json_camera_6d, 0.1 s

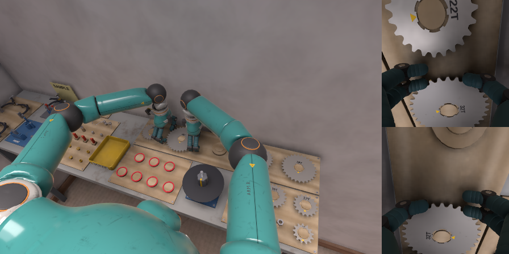R 25 65 936, 10 67 74, -20 74 -64, 45, tips 0 -31 130, 12 30 131, -12 32 130. L -102 36 981, 9 67 74, 54 -66 53, 46, tips 0 32 129, 12 -30 130, -12 -32 131. Base. Camera 749, -10 -66 -74
{"right": {"position": [0.025, 0.065, 0.936], "rotation": [0.974, 0.082, -0.210, -0.201, 0.740, -0.642], "gripper": 0.045, "thumb": [0.000, -0.031, 0.130], "index": [0.012, 0.030, 0.131], "middle": [-0.012, 0.032, 0.130]}, "left": {"position": [-0.102, 0.036, 0.981], "rotation": [-0.839, -0.346, 0.420, 0.536, -0.660, 0.527], "gripper": 0.046, "thumb": [0.000, 0.032, 0.129], "index": [0.012, -0.030, 0.130], "middle": [-0.012, -0.032, 0.131]}, "base": [0.000, 0.000, 0.000]}

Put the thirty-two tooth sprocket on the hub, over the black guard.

{"right": {"position": [0.020, 0.066, 0.938], "rotation": [0.975, 0.081, -0.205, -0.197, 0.739, -0.644], "gripper": 0.044, "thumb": [0.000, -0.031, 0.129], "index": [0.012, 0.030, 0.131], "middle": [-0.012, 0.030, 0.130]}, "left": {"position": [-0.098, 0.038, 0.981], "rotation": [-0.837, -0.346, 0.424, 0.539, -0.658, 0.526], "gripper": 0.045, "thumb": [0.000, 0.032, 0.129], "index": [0.012, -0.030, 0.130], "middle": [-0.012, -0.030, 0.131]}, "base": [0.000, 0.000, 0.000]}
